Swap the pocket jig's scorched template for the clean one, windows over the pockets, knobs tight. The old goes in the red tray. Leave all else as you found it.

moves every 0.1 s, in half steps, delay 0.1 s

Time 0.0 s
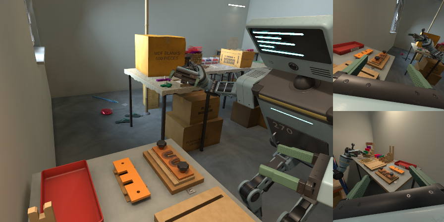C523 R521555471477507403405478521110e583590571 L564570349430509571571499570110e642626336

hold
R500496500 L500496500e508494494
R502486500e498494498 L502484500e521478481
R502472500e498486496 L502470500e531462473
R502460502e496472496 L502460500e531448473
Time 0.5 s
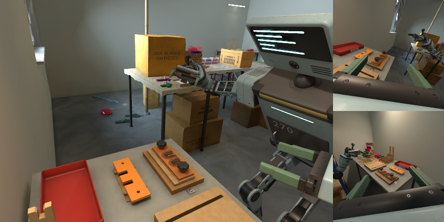C523 R522553471477507403405478521110e582589570 L564568349430509571571499570110e644624334

R500450502e496462498 L500452500e527440475
R500446500500500502500e494454498 L500446500500500502500e523436477
R500452498e498456498 L500452500e517442483
R500458500e500460500 L500458500e516448489
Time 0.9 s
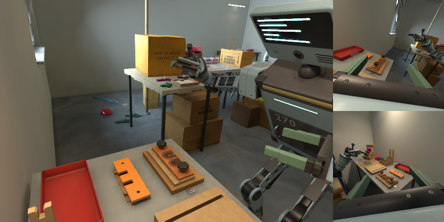C523 R522541471477507403405477521110e581579570 L564556350430508571571499570110e651608328

R500458500e498460500 L500456500500500500500e514448489
R500458500e498462498 L500458500e512450492
R500460500e500462498 L500460500e512452494
R500458500e500460500 L500458500e512450492
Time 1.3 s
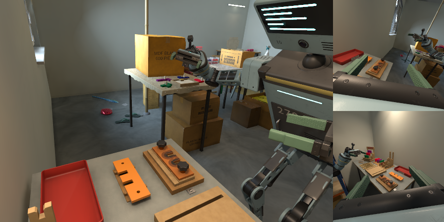C523 R522533471477507403405477521110e581572570 L564548349430508571571499570110e653600326

R500456500e498458500 L500456500e510448492
R500460500e500462498 L500458500e510450494
R498460500e500462498 L500460498e512450494
R500456498e500460498 L504456496e514446491
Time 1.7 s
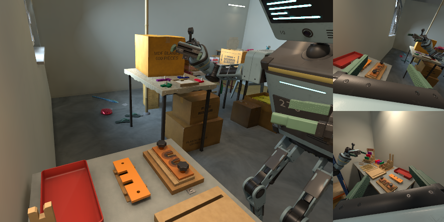C523 R521524472477507403405477521110e581562569 L563538351431508572572499570110e655587325

R506498496e500502500 L502504498
L502498496502500500500
R508488496
R500500496 L502500494
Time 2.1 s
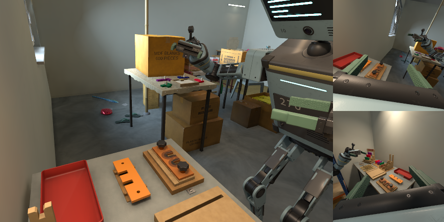C523 R522524472477507403405477521110e581562569 L564538351431508571572499570110e655588325

hold
L502502494
L502502494e492506508
Le486510513
Le485510515
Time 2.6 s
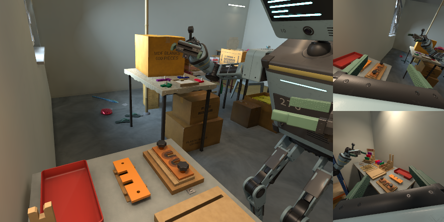C523 R522523471477507403405477521110e581563569 L564539350430508571572499570110e654589326

hold
hold
hold
hold
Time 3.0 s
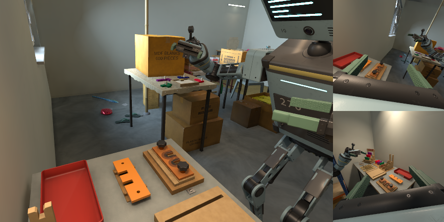C523 R522523471477507403405477521110e581562569 L564538350430508571572499570110e653590327

hold
B503498501
B508493504
B515488507
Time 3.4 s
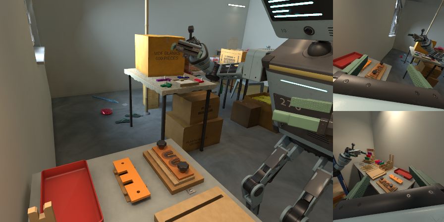C523 R521523471477507403405477520110e578562569 L563538350430508571571499570110e652590327

B522483510
B527478513
B532474516
B537471518
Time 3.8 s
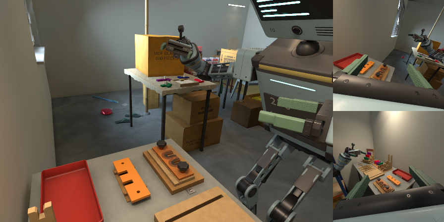C523 R506523468481507402404477517110e560562568 L553538349427508568569499573110e642590329

B541468519
B543466520
B546465521
B547464522
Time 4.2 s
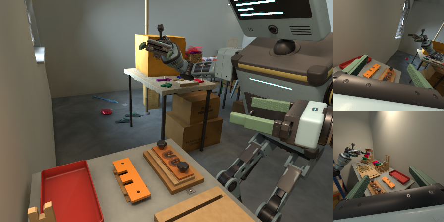C523 R482523462487507401403477511110e531562565 L536538346424508564564499577110e627590332

B546464522
B546464522
B544466521
B541468520
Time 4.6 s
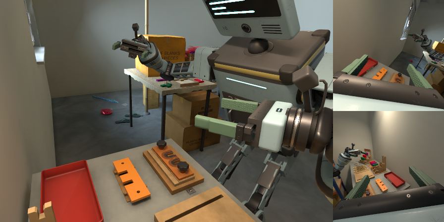C523 R460523455493507401403477506110e507562562 L521538342420508559560499580110e614590333

B536471517
B532474515
B527478513
B522483511
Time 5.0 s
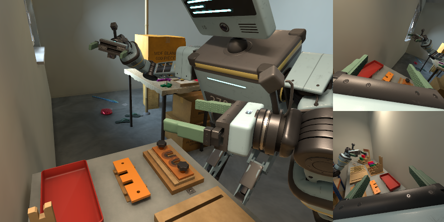C523 R441524447498507400403477501110e481562556 L507538338417508555555499583110e600590334

B516487508
B509492504
hold
hold
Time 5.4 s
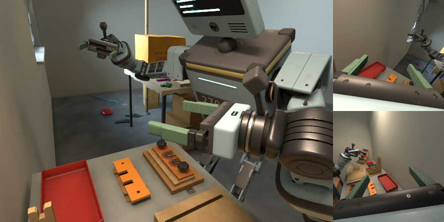C523 R433524444500507400403477499110e469562553 L502539336416508554554499584110e594590334

hold
hold
hold
hold
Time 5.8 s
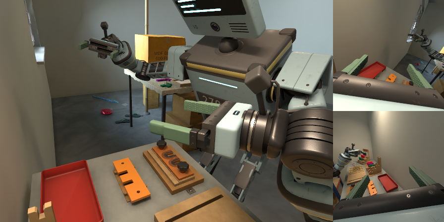C523 R434523444500507400403477499110e469562553 L502538336416508554554499584110e594590334

hold
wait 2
R500504498500500496500
R502508496502498492500
R504512494502498488500e498510494
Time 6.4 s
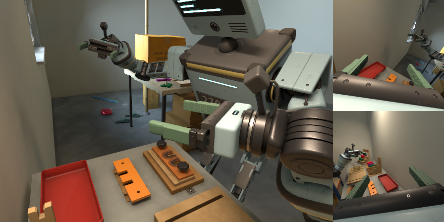C523 R434524444500507400402479499110e469562553 L502538336416508554554499584110e594590334

R506516492501498484500e496518488
R508522490503496478500e496520488
R509528486505496472500e493520484
R511530482507494468500e491520482
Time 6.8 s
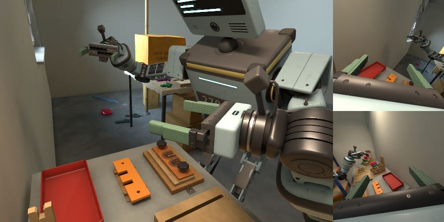C523 R436529442504509401400496496110e468566551 L502538336416508554554499584110e594590334

R515532477507494466500e491520480
R521536473508492462500e491524478
R527538469510492458500e489526472
R531540463512490455500e485526467
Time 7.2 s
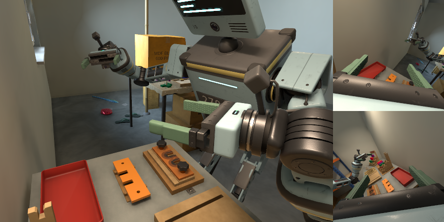C523 R439535437511513401402520491110e466570547 L502538336416508554554499584110e594589334

R536540459516488453500e482524461
R542540454518488453500e480522457
R550538450522488451500e478520451
R556538450526486453500e476520447
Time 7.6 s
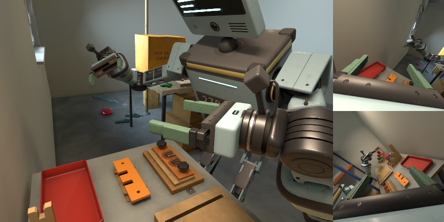C523 R447544428525519405416553489110e463575539 L502538336416508554554499584110e594589334

R562536447530486453500e476514443
R568538445534486455500e476510439
R574534447536486459500e473504435
R580534449541488462500e473500433
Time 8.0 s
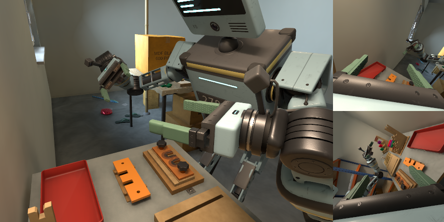C523 R463553416545530416443582499110e456579524 L502538336416508554554499584110e594589334

R582534453547490466500e473492429
R582534459549492470500
R583536463553494476500
R581536469555498484500
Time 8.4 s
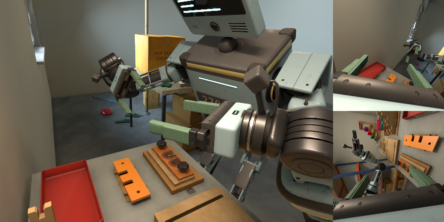C523 R481560406558546433462588528110e451576508 L502538336416508554554499584110e594589334

R575536475556502490500e477466429
R569538483554506494500e481460435
R562540490552508500500e485458437
R554540496552512506500e488454438
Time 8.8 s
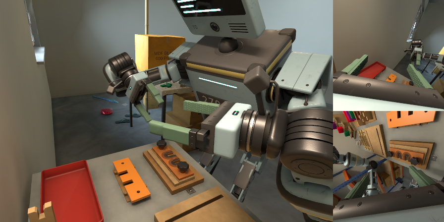C523 R495567403559564451467575558110e448571496 L502538336416508554554499584110e594590334

R544540498551516512500e491450436
R534538503547518516500e494448442
R524538505543522518500e498446446
R514536509539524520500e502450450
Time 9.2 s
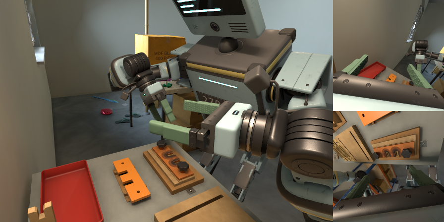C523 R504577403545585474471542586110e446557481 L502538336416508554554499584110e594590334

R506532510533524525500e504450454
R500528510529524525500e503452464
R496526512525524525500e507454464
R490522512521522525500e507456470
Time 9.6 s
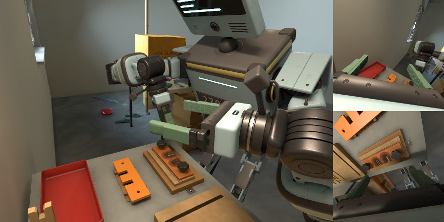C523 R505583405528595487480519596110e447550474 L502538336416508554554499584110e594589334

R488518510517522523500e509460472
R486514509513520522500e507462480
R486512509511516520500e507470482
R488508506509514518500e507478482
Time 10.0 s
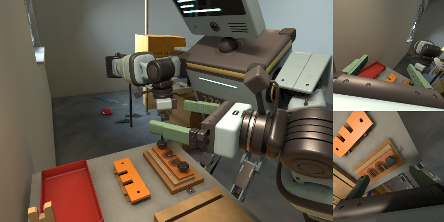C523 R502587407508600497495504600110e448540467 L502538336416508554554499584110e594589334

R490506506507512514500e504482490
R492502504504508510500e504486492
Re502494496
R498502500
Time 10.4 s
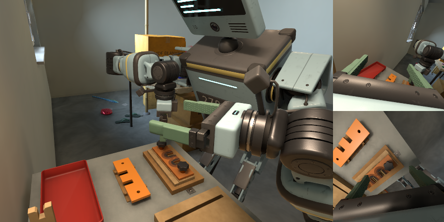C523 R500588408500600500501500600110e449537466 L502538336416508554554499584110e594590334

hold
hold
hold
R500508500500502500490
R500518500500502500467
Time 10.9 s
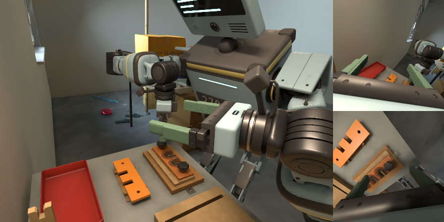C523 R500588408500600500501500600110e449537465 L502538336416508554554499584110e594590334

R498532500
R498540500500500500465
R498544502
R498544502500500500481
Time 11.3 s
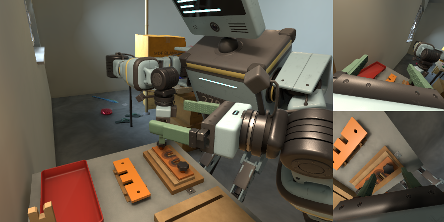C523 R500594408500600500502500600063e449541466 L502538336416508554554499584110e594590334

R498534500
R498524500
R500512500500502500500
R500504500
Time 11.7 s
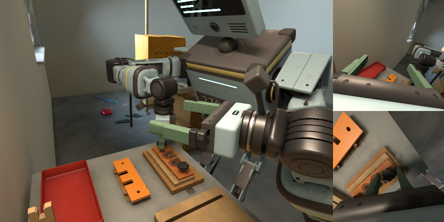C523 R499602408500600500502500600044e449545466 L502538336416508554554499584110e594590334

hold
R500500500500500500476
hold
hold
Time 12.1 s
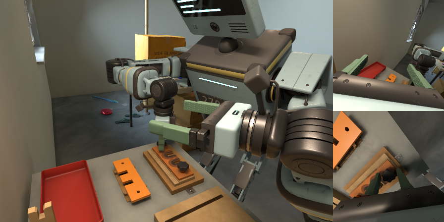C523 R499602408500600500503500600032e449545466 L502538336416508554554499584110e594590334

hold
R500500500500492500500
R500500500500454500500e500490500
R500500500500414502500
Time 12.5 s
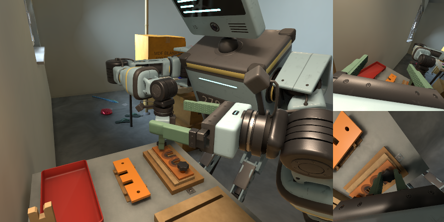C523 R499602408500600500497500600030e449545466 L502538336416508554554499584110e594590334

R500500500500394502500
R500500500500388502500
R500498500502386502500
R500498500502386502500e500492498
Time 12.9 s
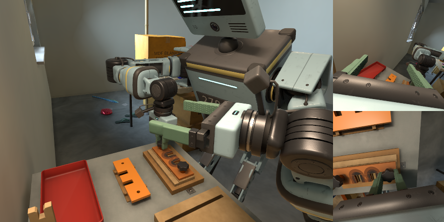C523 R499602408501600500435501576030e449544466 L502538336416508554554499584110e594590334

R500498500502386502500
R500498500500388502500
R500498500500386504500
R500498500500386504500e502490496
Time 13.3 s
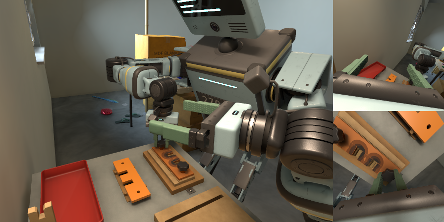C523 R499602408501600500400501503030e449544467 L502538336416508554554499584110e594590334

R500498500500386504500
R500498500500386504500
R500498500500388504500
R500498500500388504500
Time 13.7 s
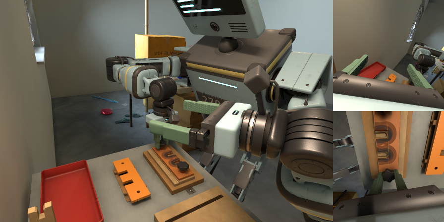C523 R499602408501600500438501421030e449543466 L502538336416508554554499584110e594589334

R500498500500386504500e500490498
R500498500500386504500
R500498500500386504500
R500498500500388502500
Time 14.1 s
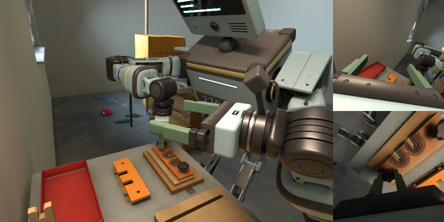C523 R499602408501600501507500400030e449542466 L502538336416508554554499584110e594589334

R500498500500388502500e502492496
R500498500500386502500
R500498500500386502500
R500498500500386502500
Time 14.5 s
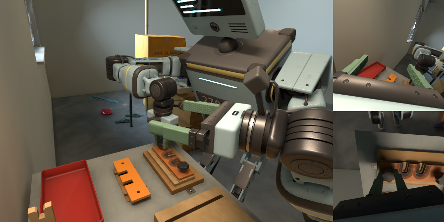C523 R499602408501600501578500438030e449542466 L502539336416508554554499584110e594590334

R500498500500386502500e500492500
R500498500500394502500
R500498500498432502500
hold
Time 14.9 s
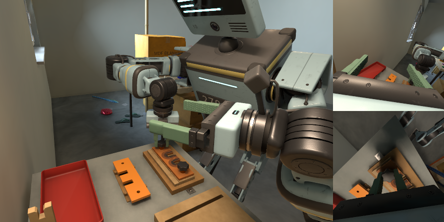C523 R499602408501600501599499514030e449541466 L502538336416508554554499584110e594589334

hold
R500498500498500502500
R500498500498500502512
R500498500498502502500
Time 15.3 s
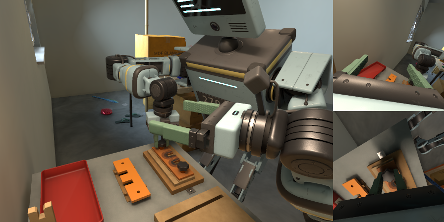C523 R499602408501600501597499525030e449542466 L502538336416508554554499584110e594589334

R500498500498508502500
R500500500500526500500
R500500500500546500500
R500500500500576500500
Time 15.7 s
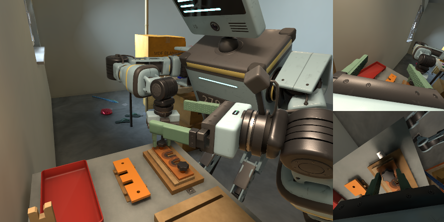C523 R500602408500600500599500512042e449542466 L502538336416508554554499584110e594589334

R500500500498600500500e500496500
R500500500498610500500
R500500500498614500500
R500500500500614498500
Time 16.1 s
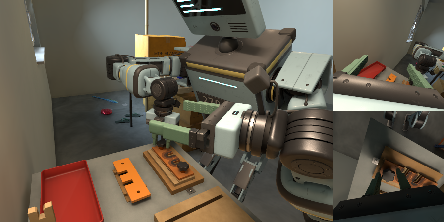C523 R499601408500600500588500452042e449541466 L502538336416508554554499584110e594589334

R500500500500612498500e498498502
R500500500498612500500
R500500500498614500500
R500500500498614498500
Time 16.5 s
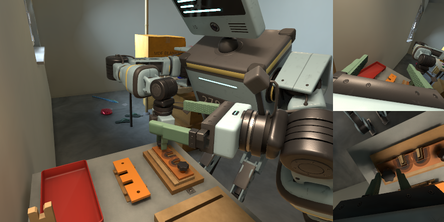C523 R500602408500600500513500401042e449542466 L502538336416508554554499584110e594590334

R500500500498612498500e500500502
R500500500500612500500
R500500500500614500500
R500500500498612500500e498502502
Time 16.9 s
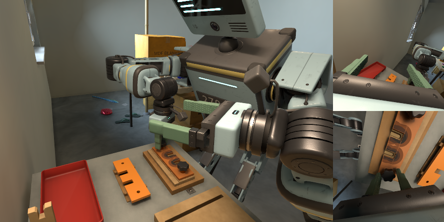C523 R499601408500600500436500423042e449543466 L502538336416508554554499584110e594589334

R500500500498614500500
R500500500498614500500
R500500500500614498500e500500500
R500500500500612498500
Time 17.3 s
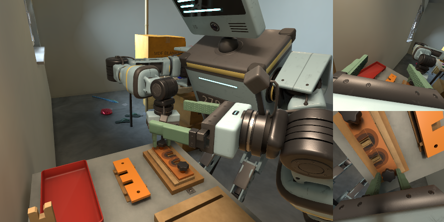C523 R500602408500600500400500496042e449543466 L502538336416508554554499584110e594590334

R500500500498612500500
R500500502498614500500e502500498
R500500502500614500500
R500500500500614500500
